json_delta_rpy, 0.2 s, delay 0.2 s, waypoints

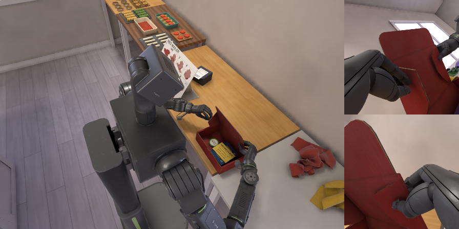R 499 -80 1003, 13 91 -39, 90 7 44, 1, tips 12 29 104, 18 43 104, 3 42 106, -11 42 101, -23 40 91. L 453 133 985, 50 -73 -47, -27 39 -88, 0, tips 11 -31 104, 18 -42 105, 3 -41 106, -10 -42 102, -23 -44 92. Base. Camera -70 -413 1884, 30 57 -77, 89 -45 1

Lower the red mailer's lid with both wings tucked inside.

{"right": {"position": {"x": -23.4, "y": -0.2, "z": -19.3}, "rotation": {"roll": 0.0, "pitch": -14.5, "yaw": -0.1}, "grip": 0.00, "thumb": {"thumb_x": 3.7, "thumb_y": 35.0, "thumb_z": -20.0}, "index": {"index_x": -1.5, "index_y": -18.1, "index_z": -9.9}, "middle": {"middle_x": 1.8, "middle_y": -17.8, "middle_z": -11.1}, "ring": {"ring_x": 0.4, "ring_y": -1.5, "ring_z": -1.0}, "little": {"little_x": 0.2, "little_y": 0.0, "little_z": 0.3}}, "left": {"position": {"x": -17.9, "y": 0.5, "z": -26.7}, "rotation": {"roll": 0.0, "pitch": 0.1, "yaw": -0.1}, "thumb": {"thumb_x": 1.0, "thumb_y": -4.1, "thumb_z": -0.1}, "index": {"index_x": 0.0, "index_y": -0.3, "index_z": 0.4}, "middle": {"middle_x": 0.3, "middle_y": 1.6, "middle_z": -1.2}, "ring": {"ring_x": 0.0, "ring_y": -0.7, "ring_z": 0.0}, "little": {"little_x": 0.0, "little_y": -0.7, "little_z": 0.0}}, "base": {"forward": 0.0, "left": -0.4, "turn_left": 0.0}}
